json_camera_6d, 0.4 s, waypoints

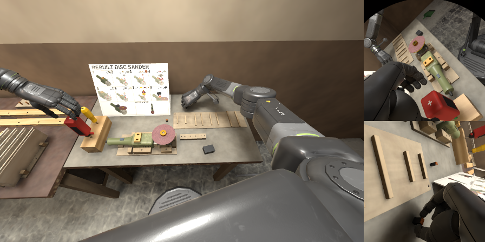R 31 -98 836, -24 25 94, -82 46 -34, 5, tips 15 33 124, 16 62 126, 6 43 74, -10 40 66, -22 39 60. L -453 -19 494, 0 59 81, -100 -4 3, 62, tips 15 -8 124, 21 -85 125, 4 -86 125, -12 -86 122, -28 -88 109. Base. Head -17 53. Camera 640, 0 -59 -81
{"right": {"position": [0.031, -0.098, 0.836], "rotation": [0.517, 0.852, -0.088, -0.820, 0.463, -0.335], "gripper": 0.005, "thumb": [0.015, 0.033, 0.124], "index": [0.016, 0.062, 0.126], "middle": [0.006, 0.043, 0.074], "ring": [-0.010, 0.040, 0.066], "little": [-0.022, 0.039, 0.060]}, "left": {"position": [-0.453, -0.019, 0.494], "rotation": [-0.053, 0.809, -0.585, -0.999, -0.044, 0.029], "gripper": 0.062, "thumb": [0.015, -0.008, 0.124], "index": [0.021, -0.085, 0.125], "middle": [0.004, -0.086, 0.125], "ring": [-0.012, -0.086, 0.122], "little": [-0.028, -0.088, 0.109]}, "base": [0.000, 0.000, 0.000], "head": [-0.304, 0.933]}

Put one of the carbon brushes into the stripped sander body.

{"right": {"position": [0.031, -0.098, 0.836], "rotation": [0.516, 0.852, -0.088, -0.821, 0.463, -0.335], "gripper": 0.000, "thumb": [0.016, 0.038, 0.124], "index": [0.017, 0.055, 0.125], "middle": [0.006, 0.043, 0.074], "ring": [-0.010, 0.040, 0.066], "little": [-0.021, 0.039, 0.060]}, "left": {"position": [-0.453, -0.019, 0.494], "rotation": [-0.052, 0.809, -0.585, -0.999, -0.044, 0.028], "gripper": 0.062, "thumb": [0.016, -0.008, 0.124], "index": [0.021, -0.086, 0.125], "middle": [0.004, -0.086, 0.125], "ring": [-0.012, -0.086, 0.122], "little": [-0.028, -0.087, 0.109]}, "base": [0.000, 0.000, 0.000], "head": [-0.303, 0.933]}
